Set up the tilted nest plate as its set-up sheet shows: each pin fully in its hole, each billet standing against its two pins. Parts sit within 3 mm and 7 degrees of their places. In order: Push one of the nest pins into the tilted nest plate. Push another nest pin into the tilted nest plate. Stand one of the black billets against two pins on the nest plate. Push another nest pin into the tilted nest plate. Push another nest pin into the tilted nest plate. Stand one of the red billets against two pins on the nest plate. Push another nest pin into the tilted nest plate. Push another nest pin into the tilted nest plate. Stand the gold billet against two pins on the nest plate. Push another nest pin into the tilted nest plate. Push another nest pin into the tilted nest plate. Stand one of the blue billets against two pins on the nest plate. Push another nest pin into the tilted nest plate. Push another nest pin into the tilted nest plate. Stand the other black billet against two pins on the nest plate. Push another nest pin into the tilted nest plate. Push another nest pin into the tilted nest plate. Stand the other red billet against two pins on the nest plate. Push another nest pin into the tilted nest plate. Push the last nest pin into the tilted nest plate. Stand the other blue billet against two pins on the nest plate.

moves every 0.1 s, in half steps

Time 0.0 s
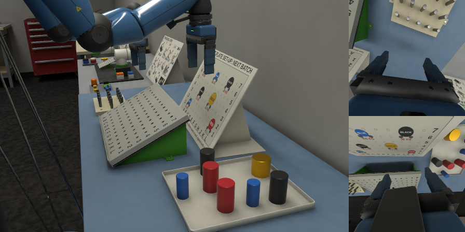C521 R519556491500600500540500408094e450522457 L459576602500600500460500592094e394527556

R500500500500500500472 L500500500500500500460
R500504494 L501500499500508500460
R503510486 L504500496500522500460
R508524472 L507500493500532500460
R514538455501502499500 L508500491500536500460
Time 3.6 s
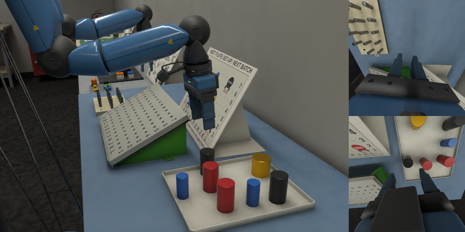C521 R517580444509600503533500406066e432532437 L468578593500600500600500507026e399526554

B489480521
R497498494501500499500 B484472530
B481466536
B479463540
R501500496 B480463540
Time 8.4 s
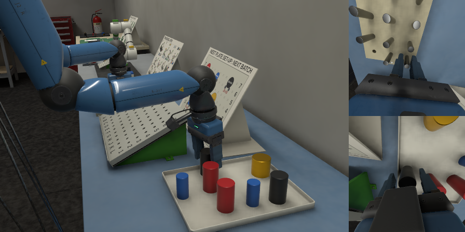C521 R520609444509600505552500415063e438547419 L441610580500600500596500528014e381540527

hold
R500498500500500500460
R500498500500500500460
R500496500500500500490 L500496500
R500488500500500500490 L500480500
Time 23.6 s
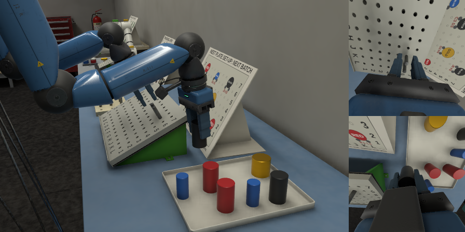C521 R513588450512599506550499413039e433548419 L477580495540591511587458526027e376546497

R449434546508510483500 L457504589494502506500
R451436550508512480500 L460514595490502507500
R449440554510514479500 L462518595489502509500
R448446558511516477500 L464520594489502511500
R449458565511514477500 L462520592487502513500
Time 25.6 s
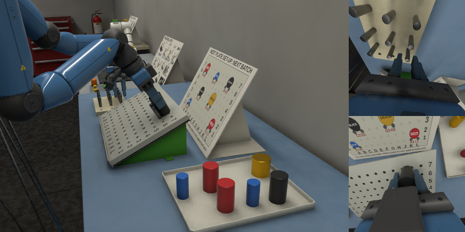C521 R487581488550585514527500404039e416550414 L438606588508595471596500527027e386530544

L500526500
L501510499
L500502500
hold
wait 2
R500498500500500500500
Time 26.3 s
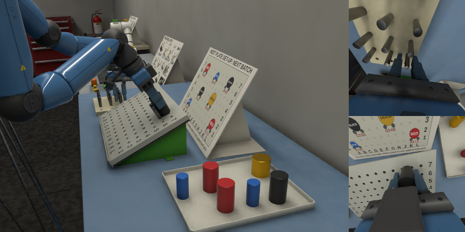C521 R487581488550585514527500404039e416550414 L438609588508596472596500528027e386530545

hold
hold
hold
R499500501500500500527 L500500500500500500473
hold
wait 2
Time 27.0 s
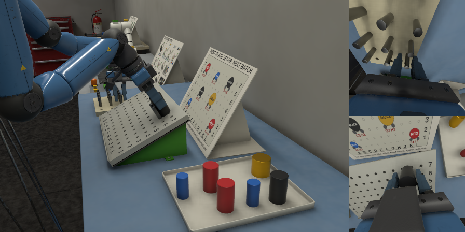C521 R487581488550585514527499404055e416550414 L438610588508596472596500528026e386529545

hold
hold
hold
hold
R497496497 L499494499
R491484497500500503500 L499478499
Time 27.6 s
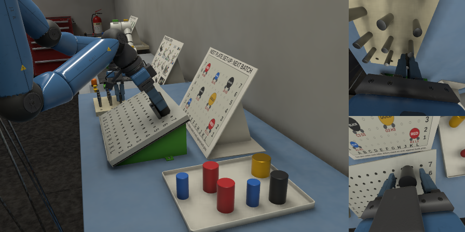C521 R487580488550585514527500404066e416550414 L438609588508596472596500528011e386530544

R483468494 L500460497
R477446486 L500436492
R480438472499500504500 L500424477499500499500
R498448445497500509500 L498430448500500497500
R521470422496500510500 L498446419501500496500
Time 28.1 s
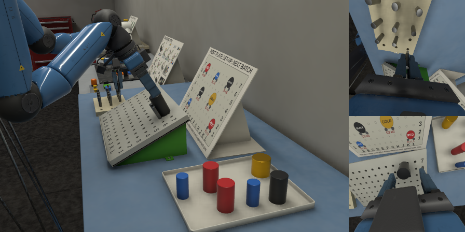C521 R483568481547587513528500404066e415550413 L438593583509596473596499528011e382536537

R539502415496500513500 L499462401500500494500
R549526416494500517500 L499476395499500493500
R555538419493500518500 L501484394500500492500
R556542423494502520500 L502490395501500490500
R555540425494502520500 L505492395501500487500
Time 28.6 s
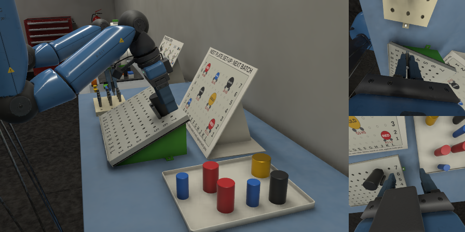C521 R496574458532594510528501404066e416550413 L437586555516595475596491528011e370546517

R556536423492500520500 L506494394503502486500
R556532420492500520500 L506494394503502486500
R558532419494500517500 L508496395503500486500
R559532420496500516500 L509498397503500486500
R556534426496500513500 L511498395501500484500
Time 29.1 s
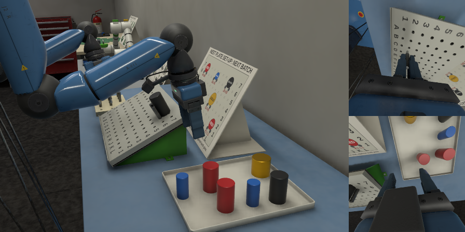C521 R512584436514599505528501404066e429549416 L439585526528593478594478527011e355550502

R549540436494502509500 L512498394501500484500
R538544450496502504500 L514500395503500486500
R522538472 L515502397503500486500
R508528489 L515504397501500487500
R503512497 L515506397503500489500
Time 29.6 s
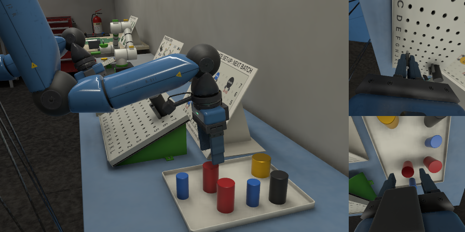C521 R520594425509600503528500404066e436547415 L442585497540590481590465526011e342550498

R500502500 L516506398503502489500
R500500500500500500500 L518508397501502490500
L519512398500500494500
L522520409499500496500
L522524426
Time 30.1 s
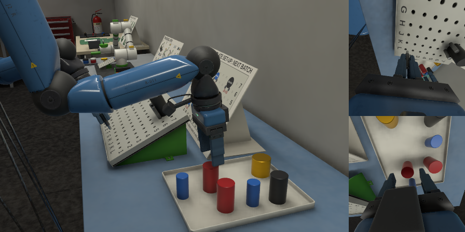C521 R520595425509600503528500404066e436547415 L447588470547587483587458525011e344550501

L518526456
L514522483
L506512497501500499500
hold
L500500500
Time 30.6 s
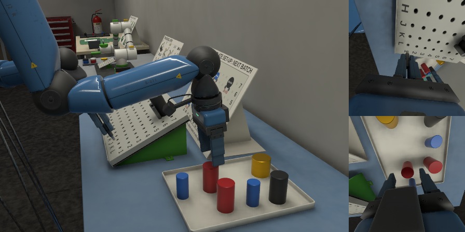C521 R520595425509600503528500404066e436547415 L450593464547586483587457525011e347550500

hold
hold
hold
hold
R500520500 L506514503
R499542499 L513530504
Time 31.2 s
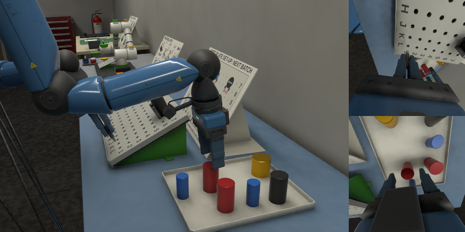C521 R520598425509600503528500404066e436548415 L451595465547586483587458525011e347550500

R499552499 L516530504
R500552500 L513524504
R500542500 L509520503
R497528500 L507518501
R497512500 L509518503
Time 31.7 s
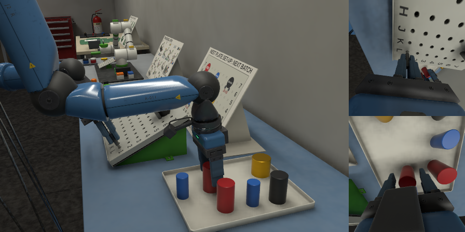C521 R520609425509600503528500404066e435548414 L454601465547587483587458525011e350550500

R500504500 L511522503
hold
L503502500
hold
hold
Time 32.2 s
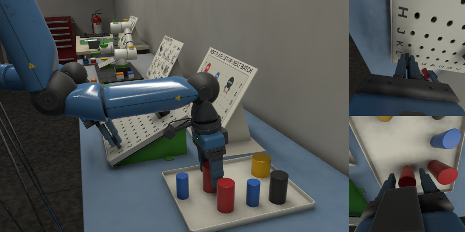C521 R520609425510599503528500404066e435548414 L455603466547586483587458525011e351550499

L500500500
hold
hold
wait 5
R500500500500500500460 L500500500500500500516
R500500500500500500460
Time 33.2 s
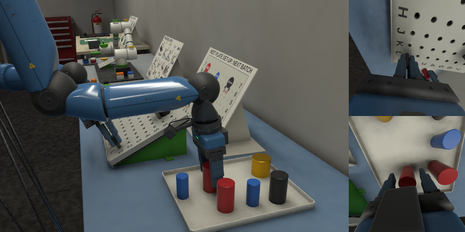C521 R520609425509600503528500404066e435548414 L455603466547586483587458525011e350550499

R500500500500500500460
hold
R500500500500500500460
R500498500500500500461
R500496500 L499496499
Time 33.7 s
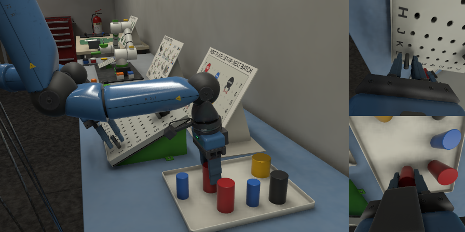C521 R520609425509600503528500404039e435548414 L455603466547586483587457525027e350550499

R500486500 L494484497
R500472500 L487474501
R499458501 L476464519
R499448501 L471462541499500501500
R500452500 L472478571499500504500
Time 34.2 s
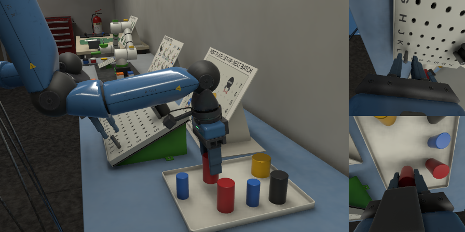C521 R520601425510600503528500404039e435548414 L450596470547587483587458525027e345550501

R500462500 L475496593500500506500
R500480500 L479506601501500507500
L481508602501498510500
L481508602501498513500
L479508603503498514500
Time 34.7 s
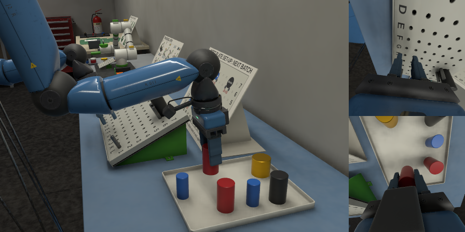C521 R520596425509600503528500404039e436548415 L444596497540590483590465526027e342550498

R500496500 L478508605502498516500
L478506605502498516500
L478506605502500516500
L478504605503500517500
L478502605502498518500
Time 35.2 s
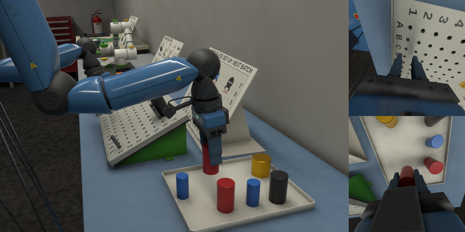C521 R520596425509600503528500404039e436548415 L438598525527595483594478526027e351550500

L479502603502498518500
L478500605503498517500
L478498605503498517500
L478498605503498514500
L479498603501500513500
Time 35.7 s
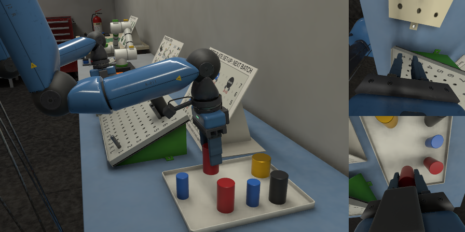C521 R520596425509600503528500404039e436548415 L433598554513598485596492527027e365548511

L479496603501500513500
L479496603503498511500
L479502603503498508500
L482514595501500504500
L488538564
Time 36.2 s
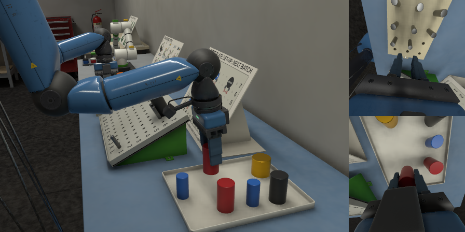C521 R520596425509600503528500404039e436548415 L428599582505599485596500528027e374542528

L493558530501500501500
L497550509
L500532500
L501514499
hold
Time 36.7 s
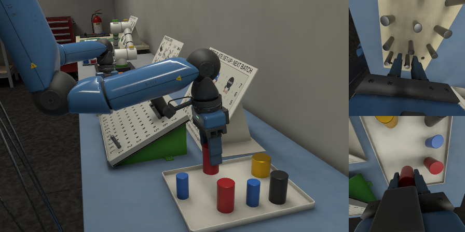C521 R520596425509600503528500404039e436548415 L427610586504599485596500528027e376540532

hold
hold
hold
R499498499
hold
hold
L499500499500500500473
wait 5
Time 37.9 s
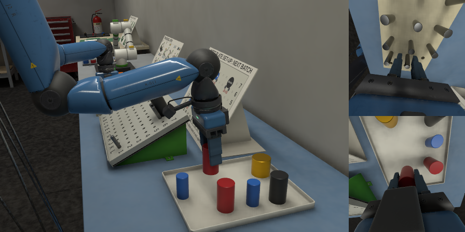C521 R520596425509600503528500404039e436548414 L427610585504599486596500528027e376540531

hold
hold
hold
hold
hold
L500488500
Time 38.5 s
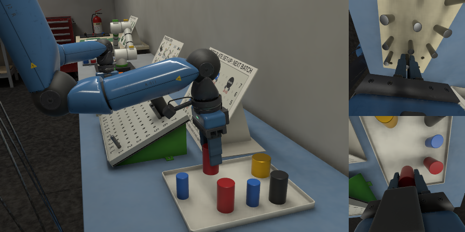C521 R520596425509600503528500404039e436548414 L427609585504599486596500528011e376540531

L500472500
L500450494
L501432484
L501432459501502499500
L505448426501504496500
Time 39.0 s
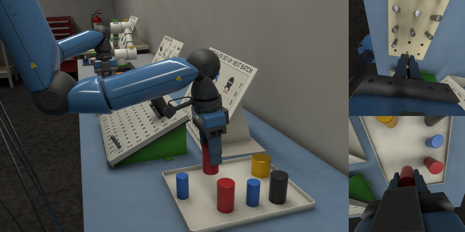C521 R520596425509600503528500404039e436548415 L427595579505599487596499527011e374542527

L508466404500504494500
L509478397501506493500
L509486394503508491500
L511488395504510490500
L512490397504512487500
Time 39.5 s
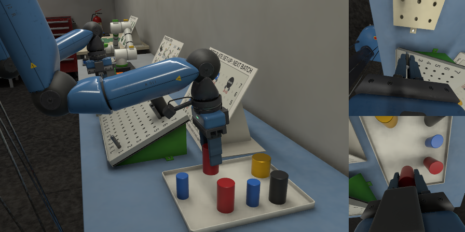C521 R520596425509600503528500404039e436548415 L430589551512599490598490520011e363549510

L515492397506512486500
L516492395506512486500
L516494395506512486500
L518496394504514484500
L519496395506514483500
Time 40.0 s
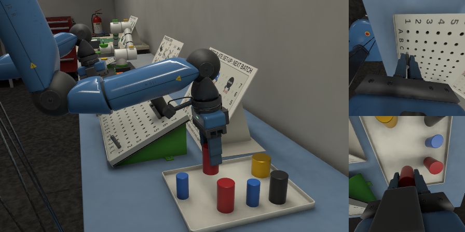C521 R520596425509600503528500404039e436548415 L435587520526596495597475505011e346550498

L521496397507512484500
L522498398506512486500
L523500397504512487500
L523500397504510487500
L525500395503508489500
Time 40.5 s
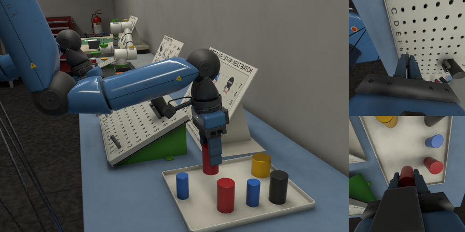C521 R520596425509600503528500404039e436548415 L440587494535593497593464495011e341550499

L525504395501508490500
L526508402501508493500
L528516412
L525522438500502497500
L518524467
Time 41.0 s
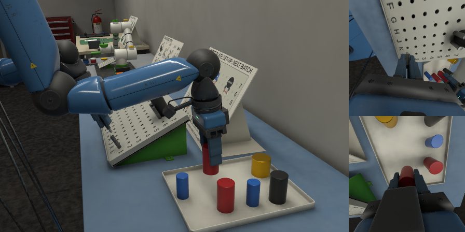C521 R520596425509600503528500404039e436548415 L447591472540592497591460491011e348550500

L510518490
hold
hold
hold
hold
L507516501
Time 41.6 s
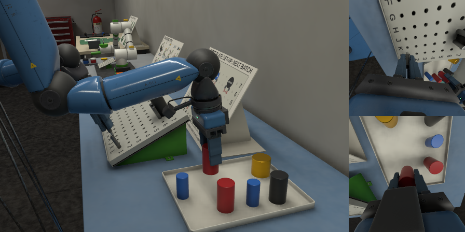C521 R520596425509600503528500404039e436548415 L448593472540592497591460491011e349550500

L513530504
L514530506
L511526506
L509520503
L507516501
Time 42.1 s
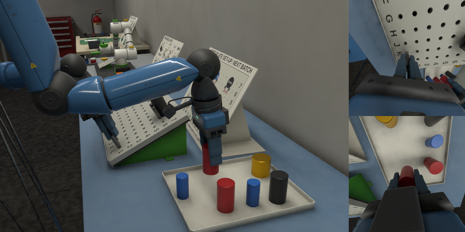C521 R520596425509600503528500404039e436548414 L451600473540592497591460491011e352550499

L506516503
L506516503
L504510501
hold
hold
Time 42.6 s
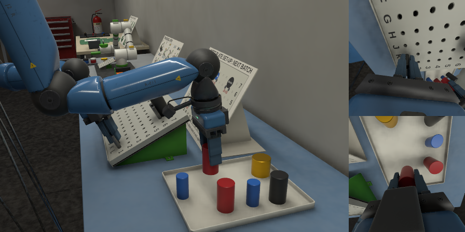C521 R520596425509600503528500404039e436548414 L452603473540592497591460491011e352550499

hold
L500500500
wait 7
L500500500500500500516
hold
hold
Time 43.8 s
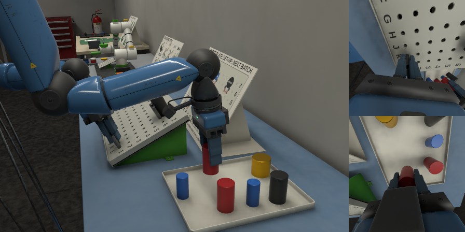C521 R520596425509600503528500404039e436548414 L452603473540592497591460491011e352550499

hold
hold
hold
hold
R493496501 L496490499
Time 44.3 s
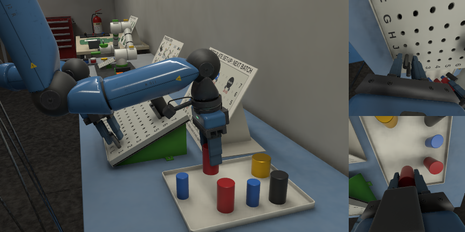C521 R520596425509600503528500404039e436548414 L452603473540592497591460491027e352550499

R482494507 L490478499
R463488517500500497500 L480468509
R444482529 L470458527
R428480539501500493500 L464466557500498503500
R420478544503500489500 L464486585500496506500
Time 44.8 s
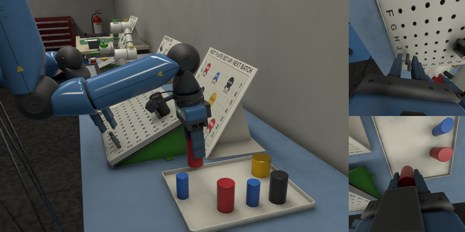C521 R509593431513599503527500404039e424550414 L447595479539592497592461491027e346550500

R415478549506498486500 L468502601500492508500
R418480551506498483500 L472508605499490510500
R420482553507500482500 L474512603500490511500
R420482553508500480500 L474512603500488514500
R421484554507500479500 L471510603499486516500
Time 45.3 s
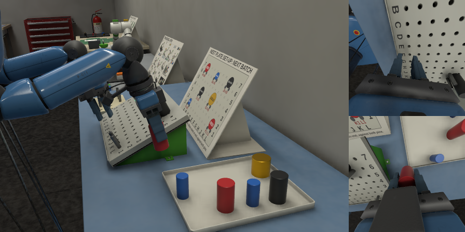C521 R486587445529595508528499404039e399549404 L439597508530595498595470500027e342550498

R421486557507500479500 L471506606500486514500
R423488558507500482500 L468506606502486516500
R424490563507498484500 L468504606500484517500
R425496564506498486500 L469502605500484517500
R427506565504500487500 L469502605500486517500
